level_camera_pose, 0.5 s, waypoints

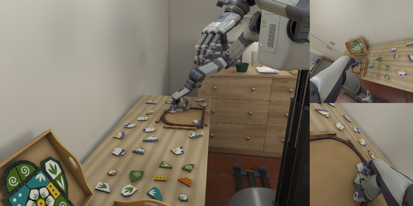R 125 525 1357, 0 100 0, -99 0 -11, 23, tips 17 20 107, 17 71 108, 7 45 62, -10 41 56, -22 42 51. L 178 135 792, 0 100 0, 91 0 42, 96, tips 15 12 123, 21 -106 124, 4 -106 125, -13 -107 122, -28 -104 102. Base. Camera 1338, -1 33 94, 100 3 0
R531631589500600500401500489023t500500500i500500500m500500500r500500500l500500500 L545534448500600500591500542096t500500500i500500500m500500500r500500500l500500500 B500500500

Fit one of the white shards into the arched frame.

R531628589500600500401500489027t499498500i499504500m500499503r500499502l500499501
